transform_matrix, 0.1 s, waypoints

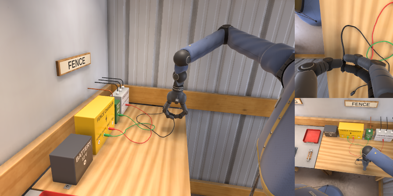R 592 -324 91, 5 -6 -100, 97 24 3, 3, tips 0 -15 157, 15 8 160, -15 13 160. Base. Camera 307 709 595, 39 -86 -34, -90 -43 5
matrix: -0.241 0.969 0.048 0.592 0.968 0.244 -0.058 -0.324 -0.068 0.032 -0.997 0.091; gripper: 0.003; thumb: 0.000 -0.015 0.157; index: 0.015 0.008 0.160; middle: -0.015 0.013 0.160
base: 0.000 0.000 0.000

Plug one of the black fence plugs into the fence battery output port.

matrix: -0.510 0.858 0.058 0.563 0.858 0.512 -0.041 -0.230 -0.065 0.029 -0.997 0.092; gripper: 0.000; thumb: 0.000 0.007 0.143; index: 0.015 -0.011 0.148; middle: -0.015 -0.007 0.148
base: 0.000 0.000 0.001
